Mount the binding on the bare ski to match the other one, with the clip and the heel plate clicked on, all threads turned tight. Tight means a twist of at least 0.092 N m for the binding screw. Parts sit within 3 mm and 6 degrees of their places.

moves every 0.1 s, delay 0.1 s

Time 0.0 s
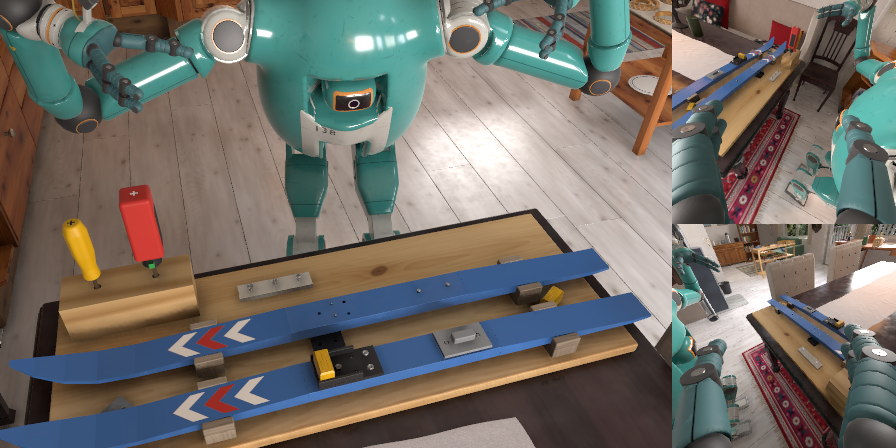C541 R435604454590533473470503405126t500425646i512574647m488574647e375650507 L577609503426543449439486578126t500575645i512426647m488426647e642654548

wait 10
R500496500e498495503 L500497500e499499491
R500488501e495484508 L500489501e497495479
R500481501499500500500e494475511 L500482501499500500500e496488473
R500478501e495472510 L500478501e496483474
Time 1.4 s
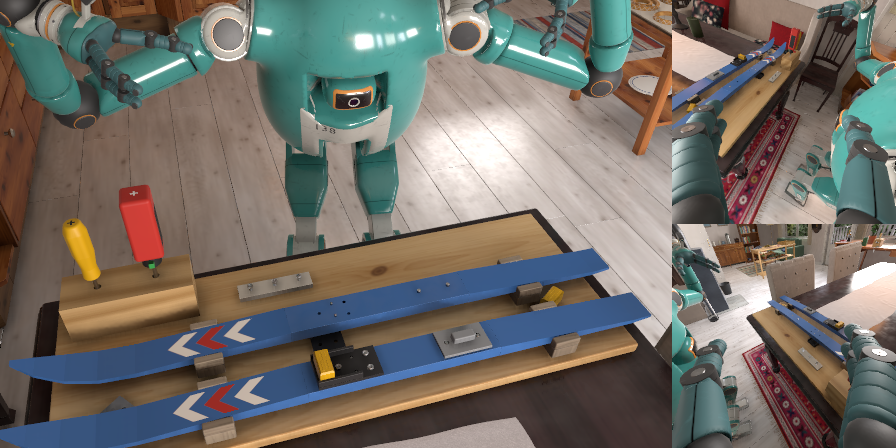C541 R435601454590533473470503405126t500425646i512574647m488574647e374646508 L577607503425543449439486578126t500575645i512426647m488426647e642653543

R500480500e496474509 L500479500e495482477
R500486499e498480508 L500485499501500500500e493486480
R500496498501500500500e499490506 L499495498e494495483
Le497500490
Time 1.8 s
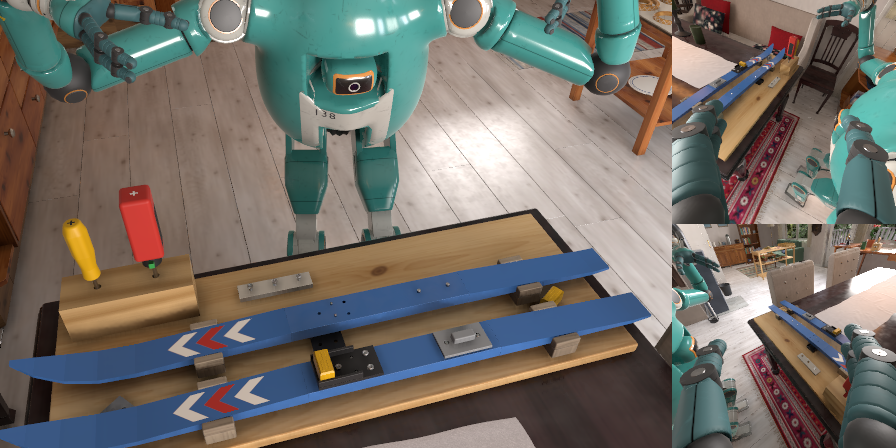C541 R435593454590533472470502405126t500425646i512574647m488574647e373635512 L577599503425542449439487578126t500575645i512426647m488426647e639646533

hold
R500498501
hold
R500500500
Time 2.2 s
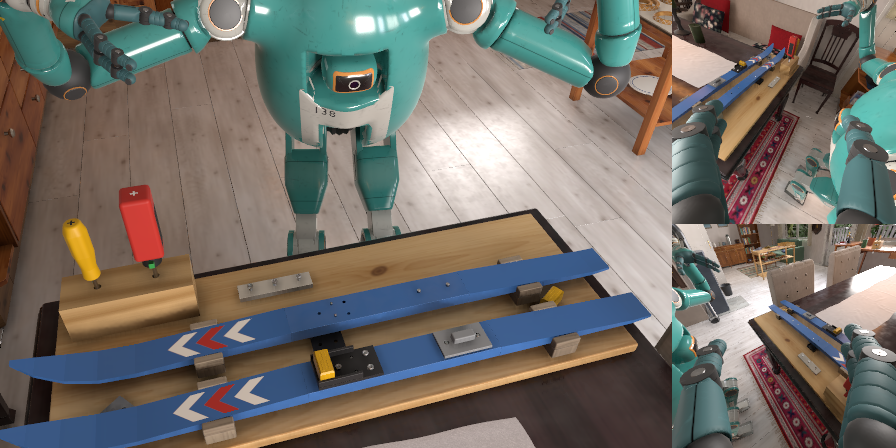C541 R435593454590533473470503405126t500425646i512574647m488574647e372635513 L577598503426543449439486578126t500575645i512426647m488426647e638646530

B502498502
B506493504
B510487508
B515481511
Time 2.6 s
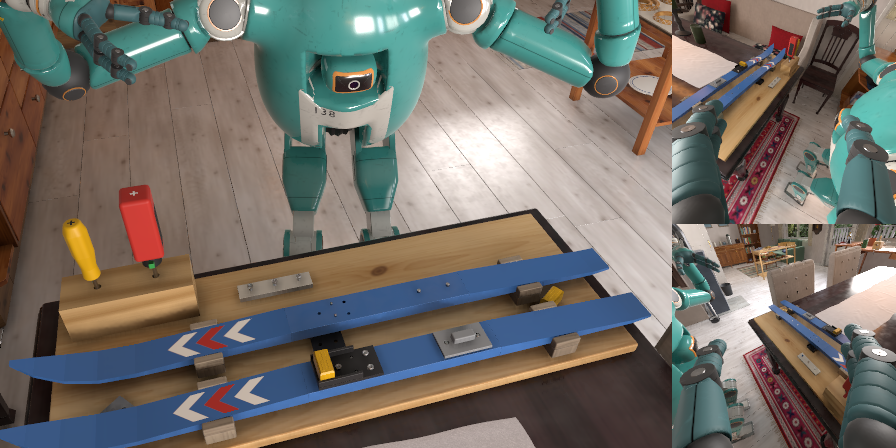C541 R435593453590533473471502404126t500425646i512574647m488574647e371635511 L577598502426542448438487578126t500575645i512426647m488426647e637646530

B519477514
B522474516
B525470519
B527468520
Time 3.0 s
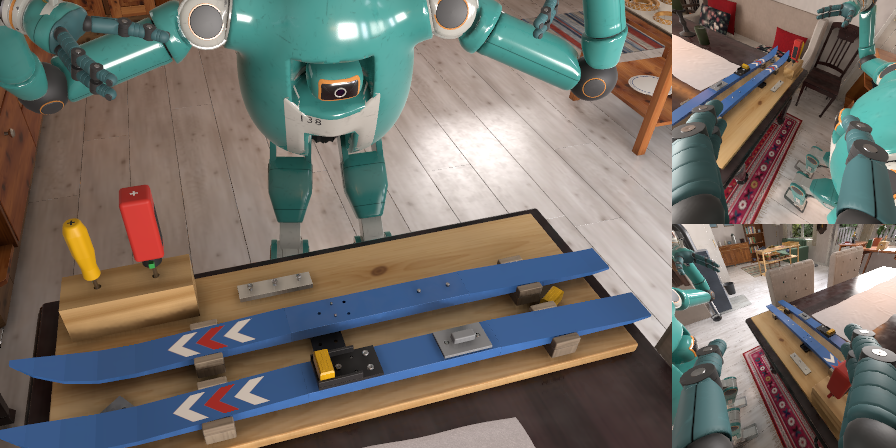C541 R430593441592533477475502403126t500425646i512574647m488574647e365635497 L570598497428543445435487575126t500575645i512426647m488426647e629646527

B528466521
B529465522
B529466522
B528467521
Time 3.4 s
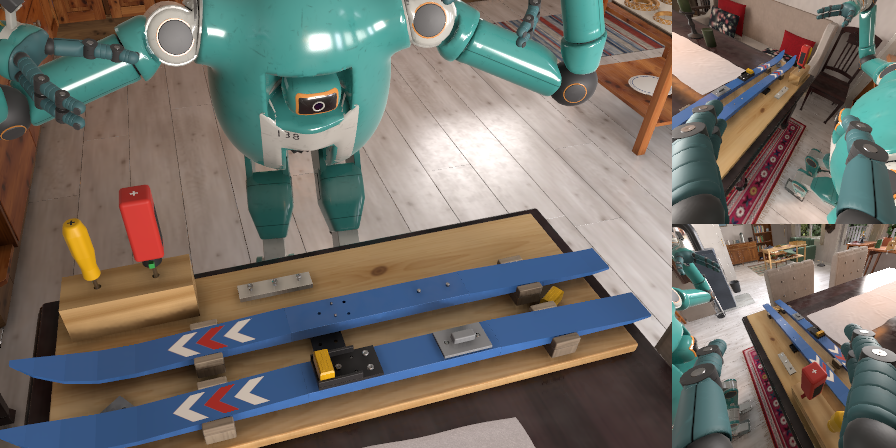C541 R424593423593533483481503402126t500425646i512574647m488574647e355635474 L560598488432543441430487570126t500575645i512426647m488426647e617646522

B526469519
L501500501 B525471518
B521474516
B518478514
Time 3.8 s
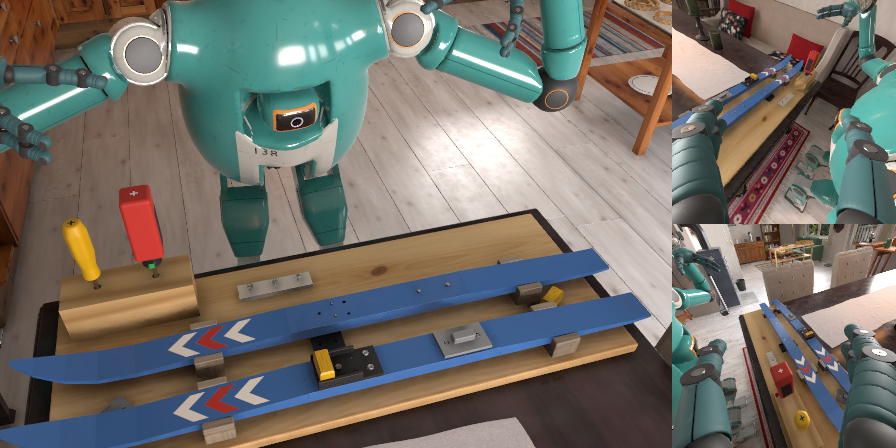C541 R420593405594533489487503401126t500425646i512574647m488574647e348635453 L551598478436543437426487566126t500575645i512426647m488426647e607646516

B514483511
B510488507
B505494504
hold
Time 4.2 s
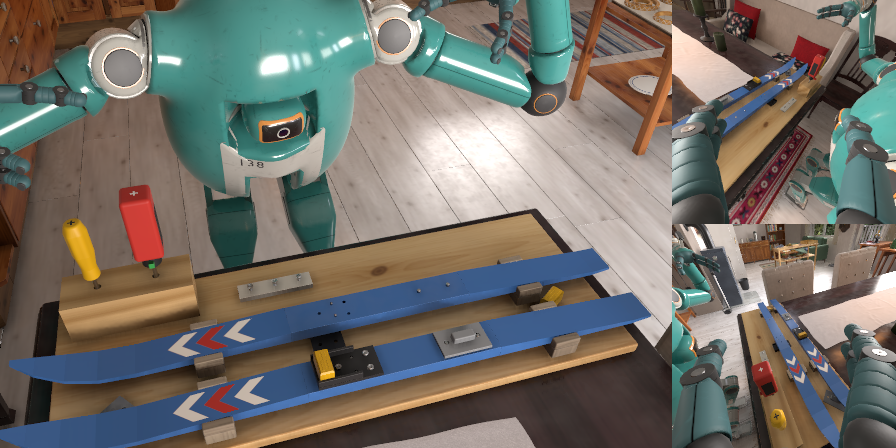C541 R418593395594533492491503400126t500425646i512574647m488574647e344635440 L547598472438543434424487563126t500575645i512426647m488426647e601646513

hold
hold
hold
hold
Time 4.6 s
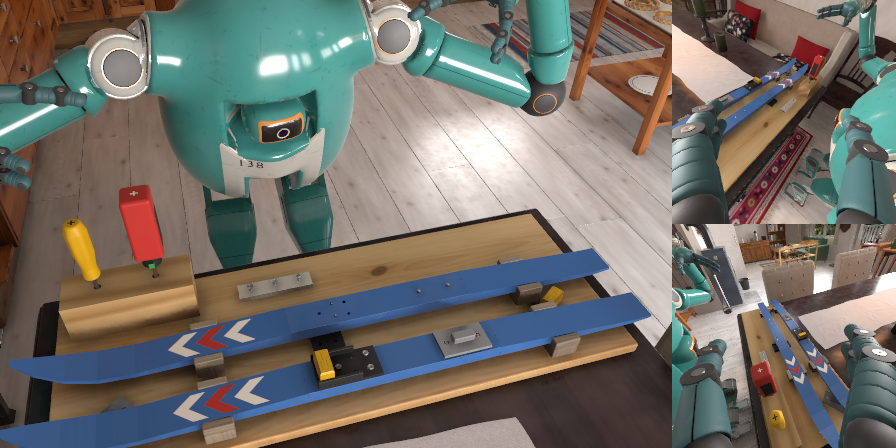C541 R418593395594533492491502400126t500425646i512574647m488574647e344635440 L547598473438543434424487563126t500575645i512426647m488426647e600646513

L507509490505495497500e502497517
L515519480510491493500e503492527
L518523476512489492500e503487529
L518523475512488492500e503482524
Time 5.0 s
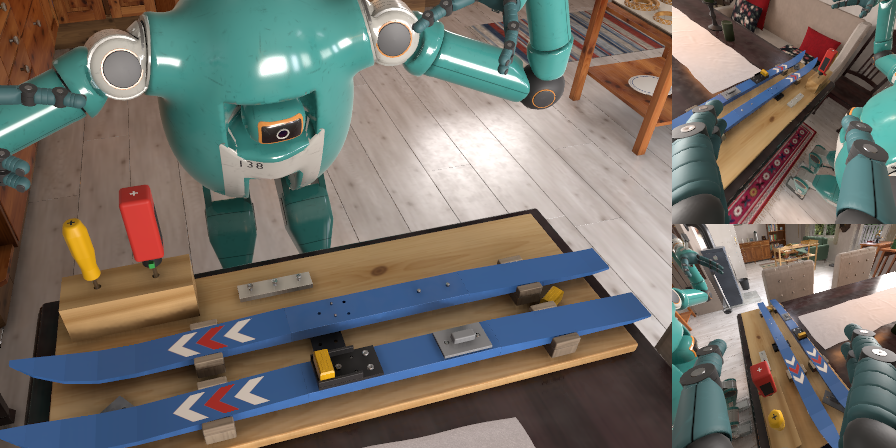C541 R418593395594533492491503400126t500425646i512574647m488574647e344635439 L550603468445551434419486557126t500575645i512426647m488426647e601644519

L518524475513488492500e504480515
L518524475512488492500
L518524475512488491500
L518523475512488491500
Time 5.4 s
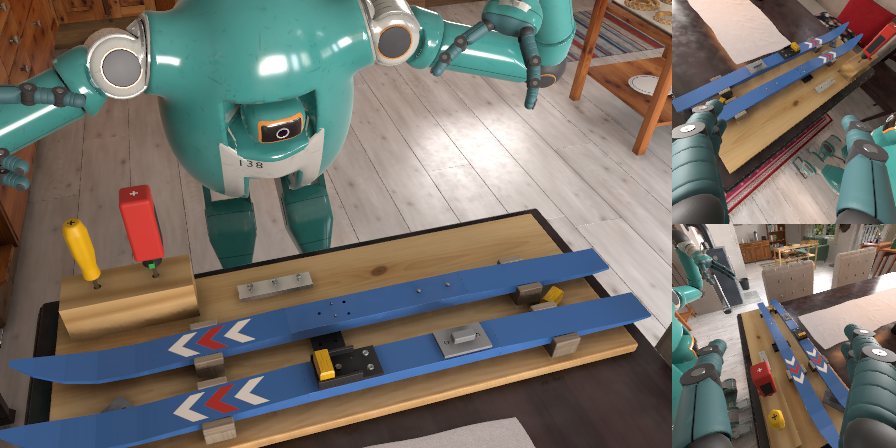C541 R418593395594533492491503400126t500425646i512574647m488574647e344635440 L558614457464569437409487539126t500575645i512426647m488426647e603636526

L518523474512488492500
L518523474512488492500
L518523474512489492500
L518524474512489492500
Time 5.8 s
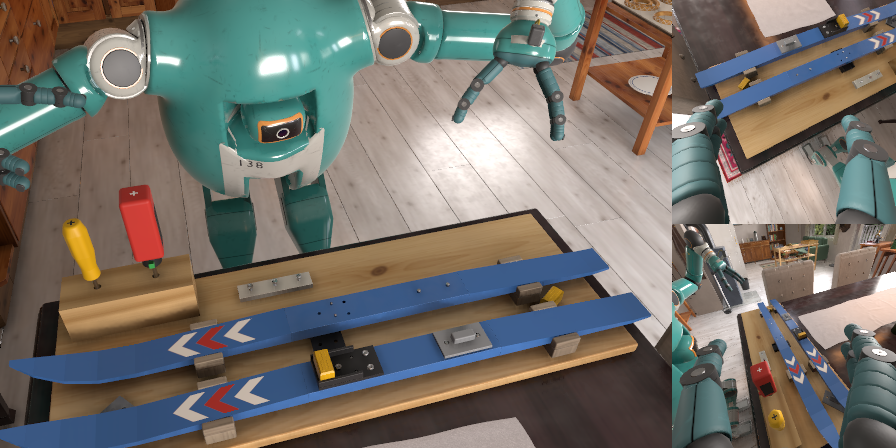C541 R418593395594533492491503400126t500425646i512574647m488574647e344635440 L567624446484584447402494521126t500575645i512426647m488426647e605623526

L517523474512488491500
L517523474512488491500
L518521475511489492500
L518520476511489492500e469419472
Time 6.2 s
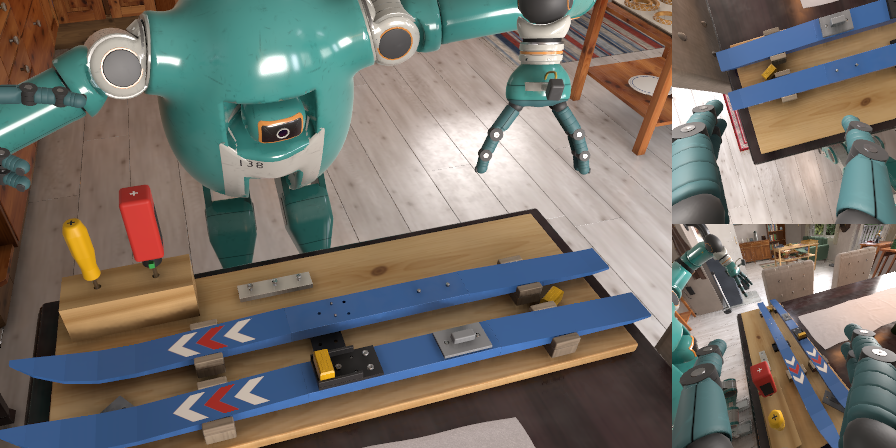C541 R418593395594533492491503400126t500425646i512574647m488574647e344635440 L575636435503593464400505503126t500575645i512426647m488426647e604598521

L518521475511489492500
L516524473511489493500
L517523471511489492500e467475440
L517524472512489492500e474497439
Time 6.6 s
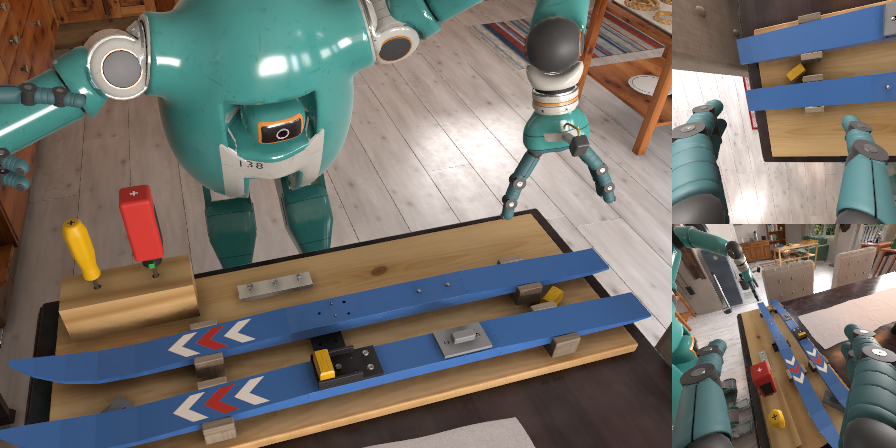C541 R418593395594533492491502400126t500425646i512574647m488574647e344635439 L583646424520597483402518488126t500575645i512426647m488426647e588568504

L515522476510490493500e482510448
L513519480508492494500e492522460
L511517484507493494500e503533470
L508517491505495496500e507531482
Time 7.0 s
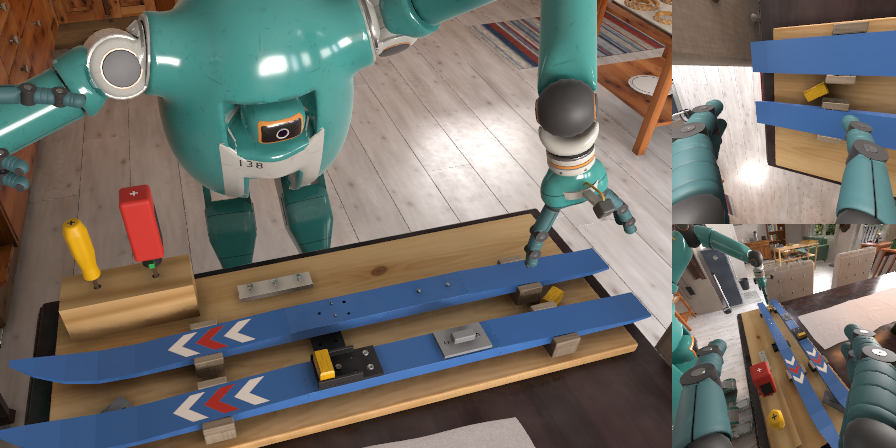C541 R418593395594533492491503400126t500425646i512574647m488574647e344635439 L590655413531595503408531478126t500575645i512426647m488426647e580571481

L505513496502497498500e506521491
L502508498
hold
hold
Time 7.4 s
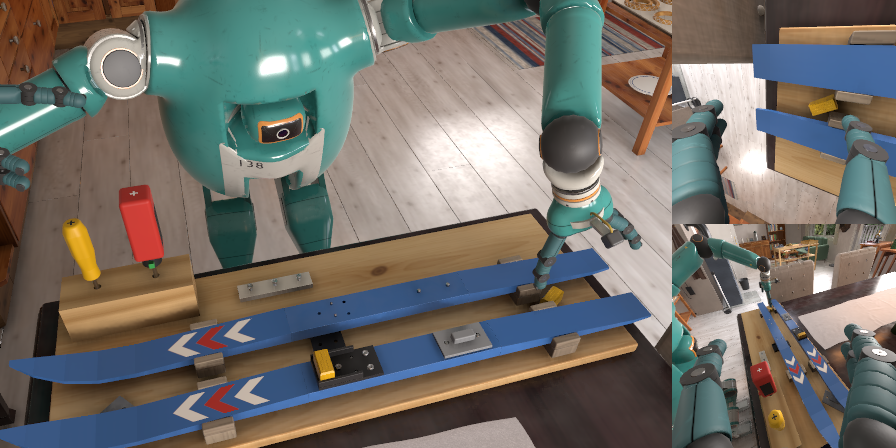C541 R418593395594533492491502400126t500425646i512574647m488574647e344635440 L593661411535593510410536475126t500575645i512426647m488426647e582581475

hold
hold
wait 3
L498510500500500501500e502507498
L497520500500500502500e504513497
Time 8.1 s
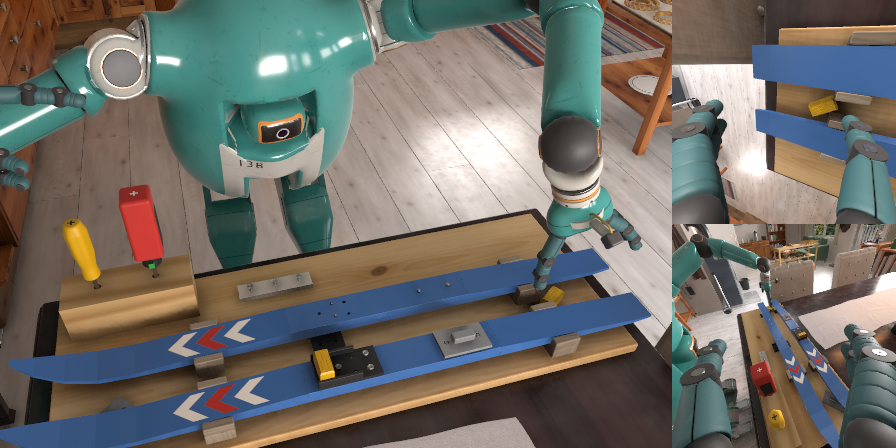C541 R418593395594533492491503400126t500425646i512574647m488574647e344635440 L592661411535593509410536475126t500575645i512426647m488426647e582581475

L498524500e505516497
L500521500e505515498
L500516500e503512497
L501510500e502508498
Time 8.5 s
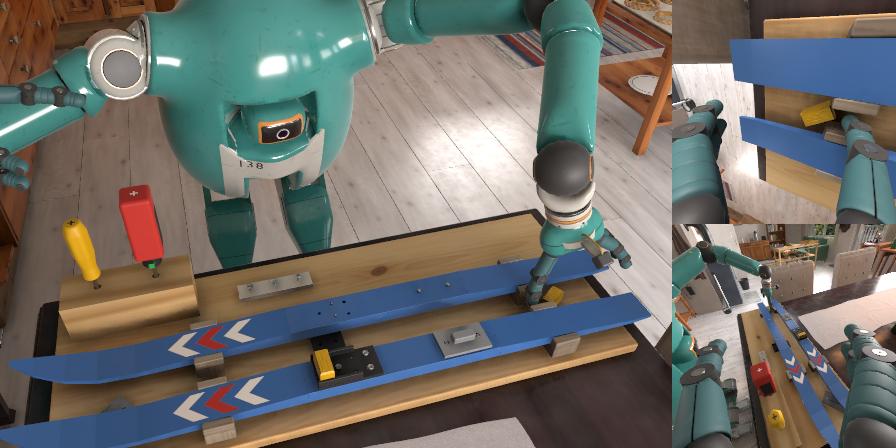C541 R418593395594533492491503400126t500425646i512574647m488574647e344635439 L592671411533594510410534475126t500575645i512426647m488426647e584587474

L505505501
L510502503
L512500503
L512500503
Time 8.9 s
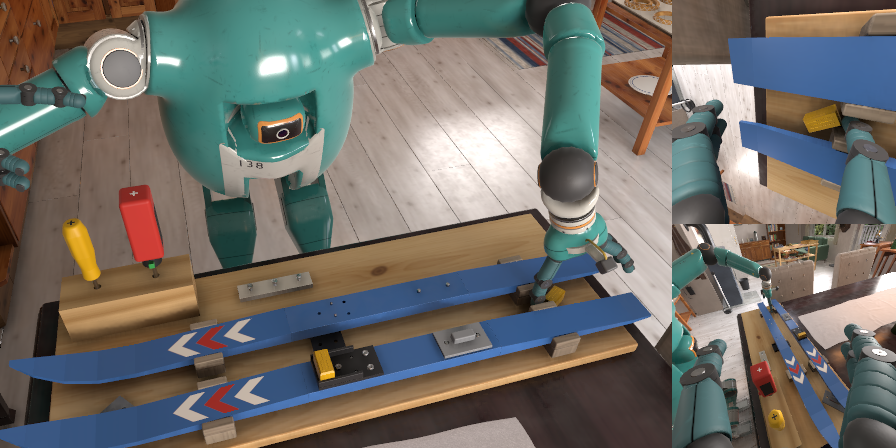C541 R418593395594533492491503400126t500425646i512574647m488574647e344635439 L594673411533594509409534475126t500575645i512426647m488426647e585590474

L512500501
L512500498
L512500498
L512500498
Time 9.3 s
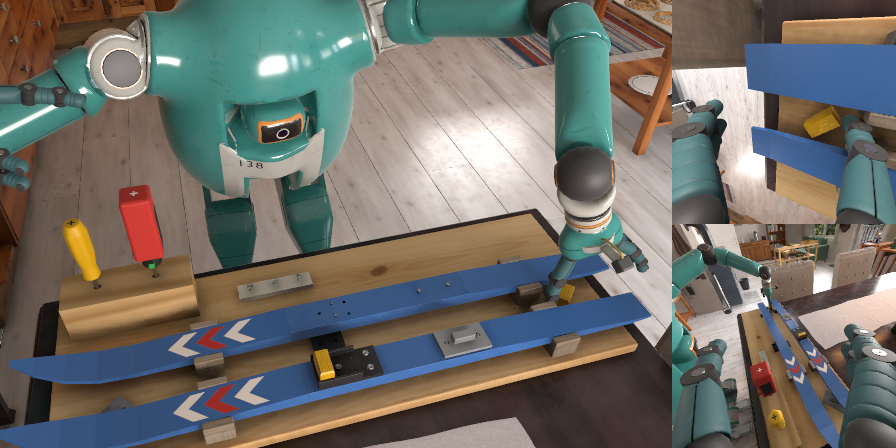C541 R418593395594533492491503400126t500425646i512574647m488574647e344635439 L600673411533594509409534475126t500575645i512426647m488426647e586590475

L510500498
L508500498
hold
hold
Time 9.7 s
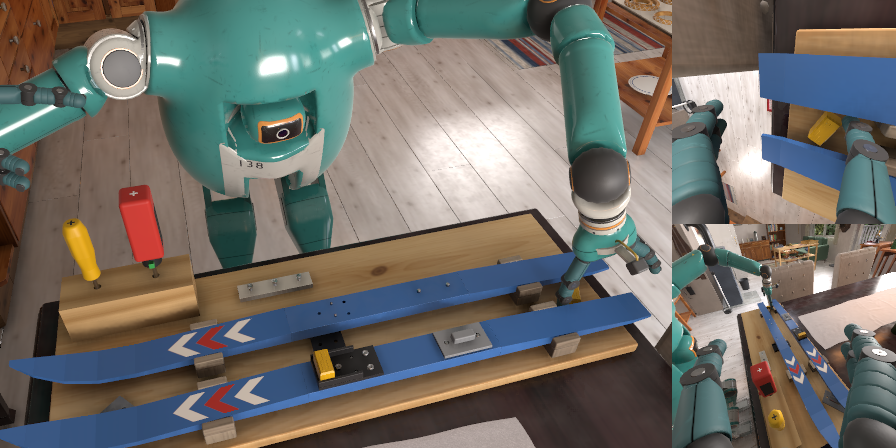C541 R418593395594533492491503400126t500425646i512574647m488574647e344635439 L604673410533594509409534475126t500575645i512426647m488426647e586591475

hold
L499495500
L498490500
L498484500
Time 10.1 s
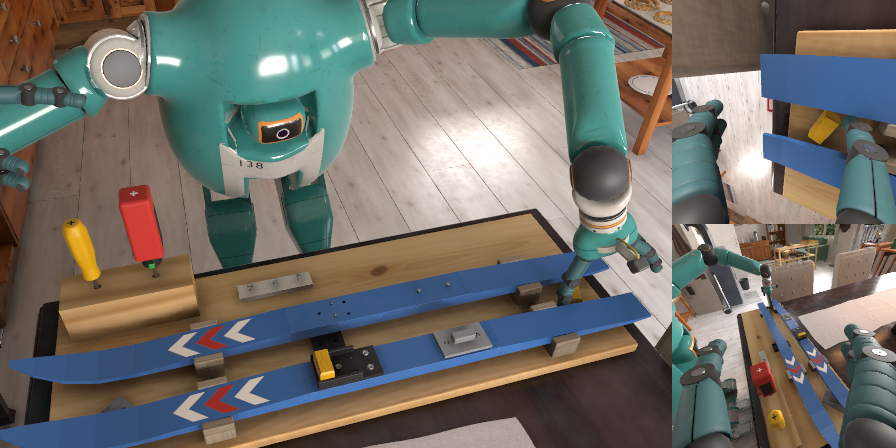C541 R418593395594533492491503400126t500425646i512574647m488574647e344635439 L604672410533594509409534475126t500575645i512426647m488426647e586591475

L499479501501500500500
L500480500e501495505
L500486500
L501493501
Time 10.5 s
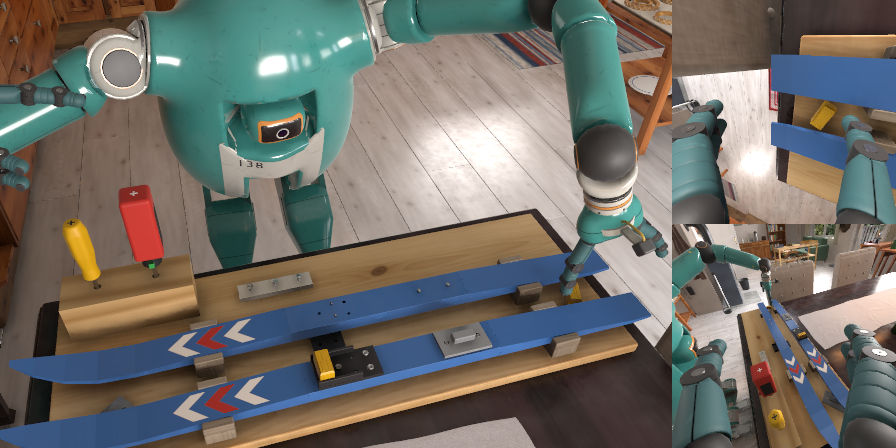C541 R418593395594533492491503400126t500425646i512574647m488574647e344635439 L603664410533594510409534475126t500575645i512426647m488426647e586588476

L500497500
hold
hold
hold
L499509503
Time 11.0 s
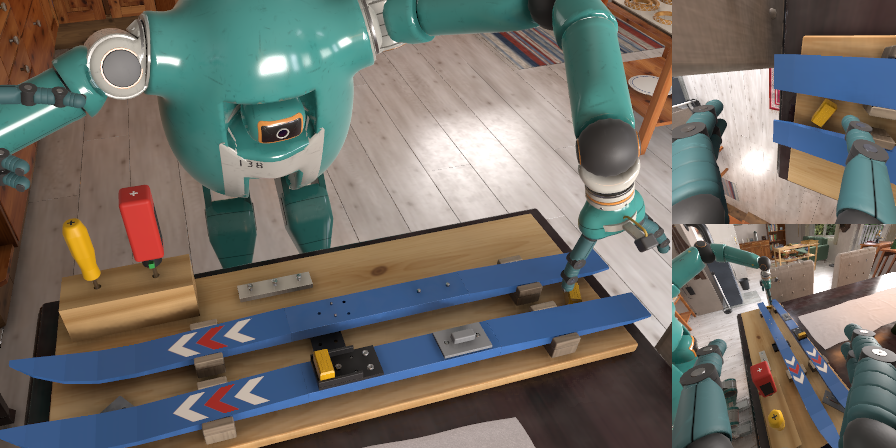C541 R418593395594533492491503400126t500425646i512574647m488574647e344635440 L603662411533594510409535475126t500575645i512426647m488426647e586587477

L498517506
L499520504
L500519501
L500515500
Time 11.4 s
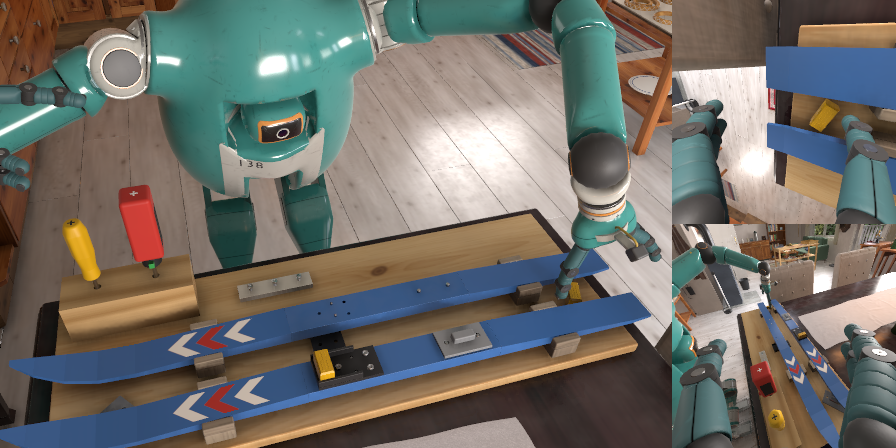C541 R418593395594533492491503400126t500425646i512574647m488574647e344635440 L603669412533594510409535475126t500575645i512426647m488426647e586589477

L501510500
L505505500
L509501499
L510500499
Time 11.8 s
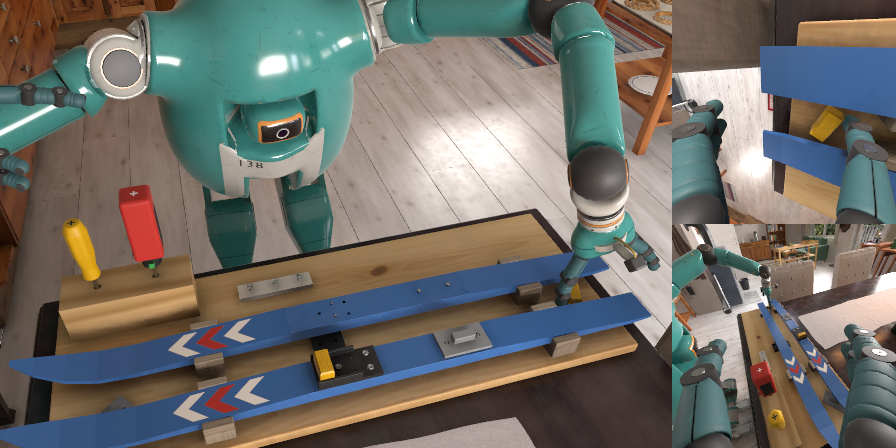C541 R418593395594533492491503400126t500425646i512574647m488574647e344635440 L604673412533594510409535475126t500575645i512426647m488426647e586590476

L509500499
L505500500
hold
hold
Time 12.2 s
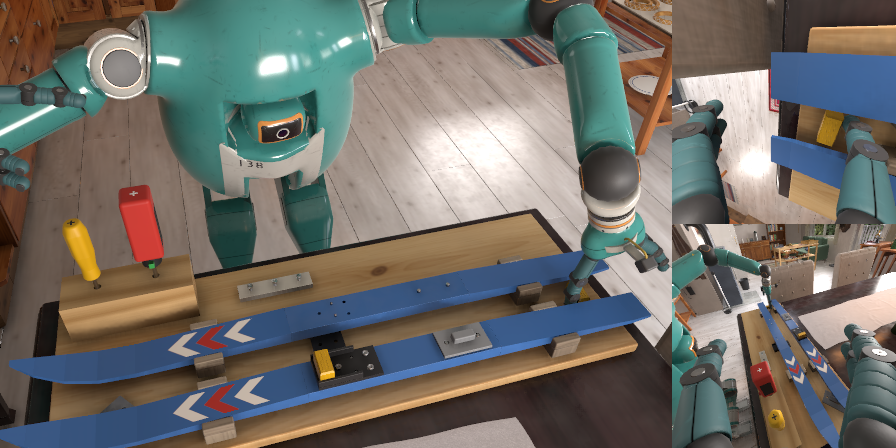C541 R418593395594533492491503400126t500425646i512574647m488574647e344635440 L607673412533594510409534475126t500575645i512426647m488426647e586591476

hold
L499494500
L497487500
L496477500e502494506
L493472501
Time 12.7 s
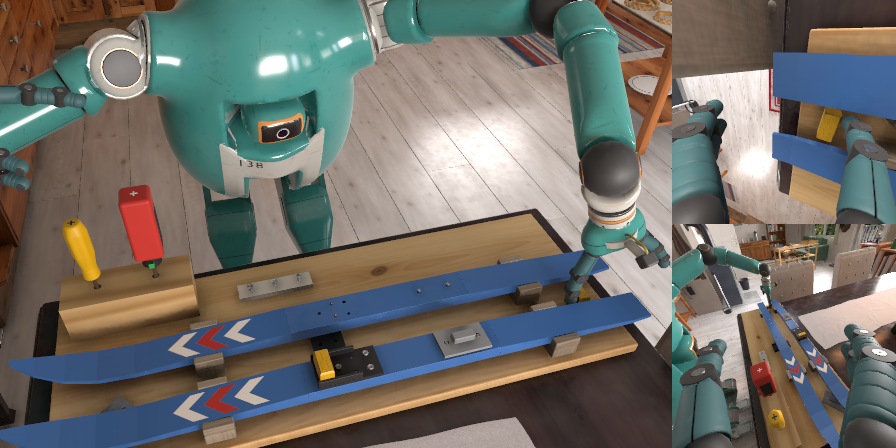C541 R418593395594533492491503400126t500425646i512574647m488574647e344635440 L607670412533594510409535475126t500575645i512426647m488426647e586590476

L476480501498500500500
L459491501497500499500
L451497501496500499500
L449499501496500499500e495493497
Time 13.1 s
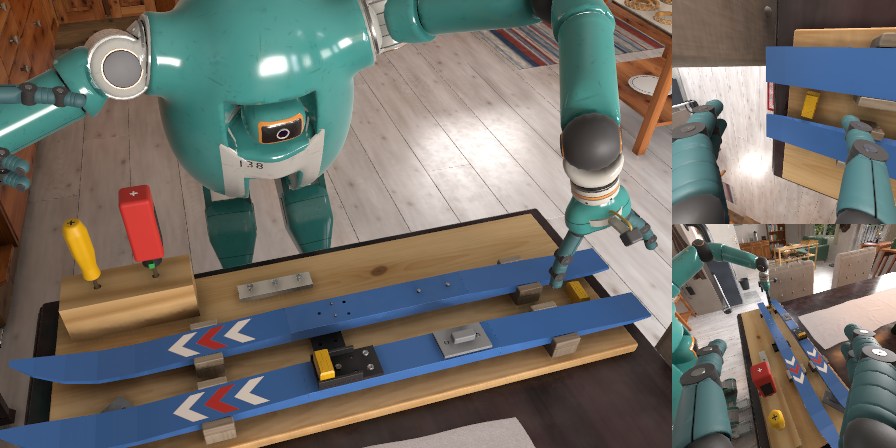C541 R418593395594533492491503400126t500425646i512574647m488574647e344635439 L597662412534594507410535475126t500575645i512426647m488426647e587585479

L450499502496499499500e493495493
L451498501496499499500e492494493
L456498501497500499500
L463499501497500500500e493501490
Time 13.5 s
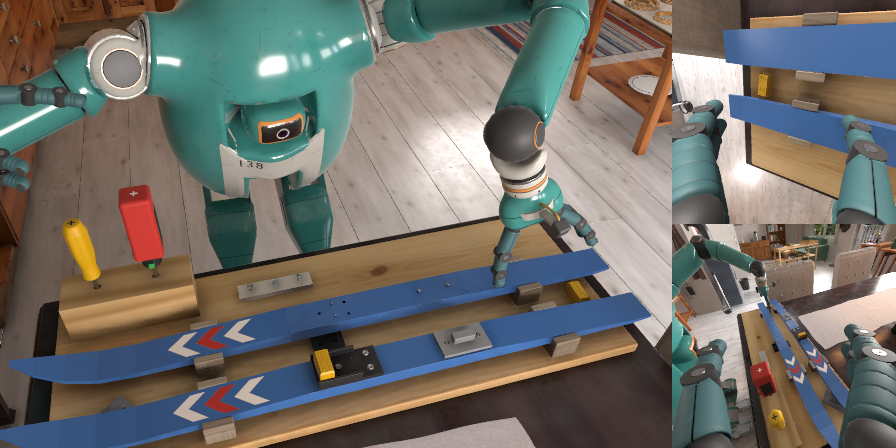C541 R418593395594533492491503400126t500425646i512574647m488574647e344635439 L574661413536593501411535472126t500575645i512426647m488426647e583582477

L466500501498500500500e502519491
L474500502498500500500e508533492
L487500501e508529496
hold
